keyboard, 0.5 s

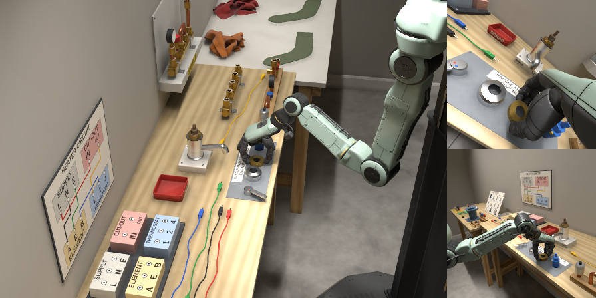R 101 1450 1811, 0 100 0, -99 0 17, 47, tips 19 22 149, 31 87 150, 7 88 150, -13 52 68. Base. Camera 1471, -1 61 79, 100 1 0

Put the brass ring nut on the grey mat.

> r7 q1 z16 thumb 0 -9 0 index -1 10 0 middle 0 10 0 ring 0 -1 6
